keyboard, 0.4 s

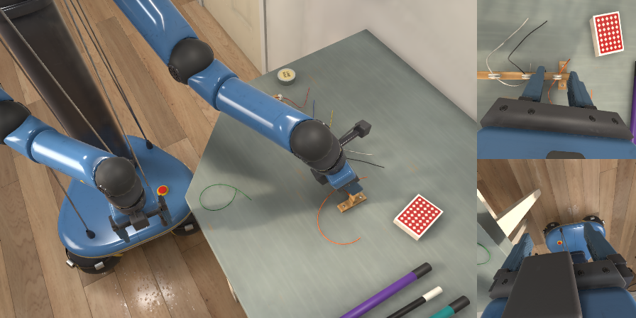R -286 870 419, 0 100 0, -92 0 -40, 94. L 182 800 481, 45 88 15, 34 -1 -94, 42. Camera 1676, -7 82 57, 100 8 0

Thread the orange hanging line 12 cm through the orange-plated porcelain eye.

L> d21 r3 w3 k2 q7 j7
